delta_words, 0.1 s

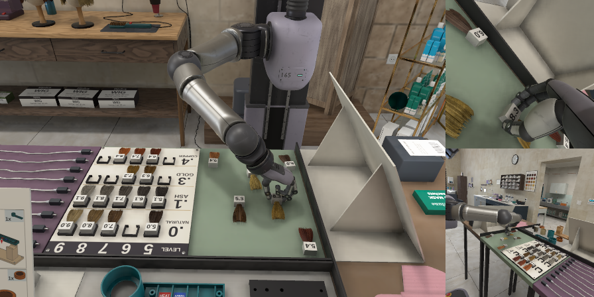R 143 554 578, 0 100 0, 100 0 0, 22, tips 13 22 104, 20 57 105, 5 56 105, -8 35 50. Base. Camera 1433, 1 58 82, 100 -1 0

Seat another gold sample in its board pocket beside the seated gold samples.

R up 4 close 15t501507498i500498500m500496499r500500500 B500500500
